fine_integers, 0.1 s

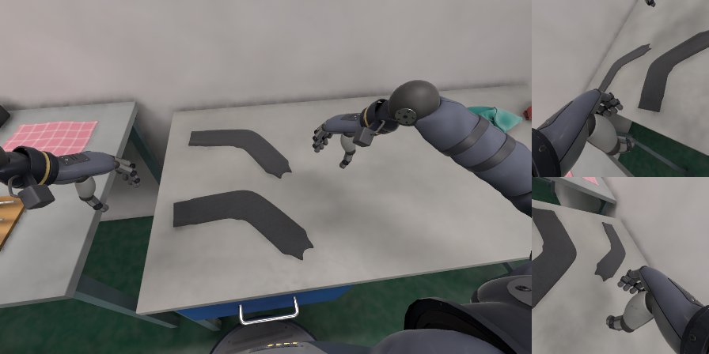R 481 -257 953, 0 0 -100, 86 50 0, 60, tips 15 9 125, 21 84 125, 4 84 125, -13 85 121, -28 87 109. L 466 242 954, 0 0 -100, -71 70 0, 60, tips 15 -9 125, 21 -84 125, 4 -84 125, -13 -85 122, -27 -86 109. Base. Head -12 52. Camera 124 -16 1374, 60 -13 -79, -21 -98 0
48112,-25745,95283,-15647,-27237,-36,6003,1493,914,12452,2114,8410,12516,393,8424,12549,-1276,8484,12126,-2754,8718,10913,46636,24160,95390,12126,-28958,32,5984,1498,-946,12451,2079,-8436,12482,414,-8425,12504,-1256,-8472,12157,-2743,-8650,10941,0,0,0,-2086,9066

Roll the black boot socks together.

48570,-25330,95022,-15704,-27200,-30,5085,1493,1414,12452,2114,7910,12516,393,7924,12549,-1276,7984,12126,-2754,8218,10913,47983,23467,95279,12504,-28796,32,4933,1498,-1546,12451,2080,-7836,12582,414,-7925,12504,-1256,-7972,12157,-2743,-8250,10941,8,0,0,-2070,9062
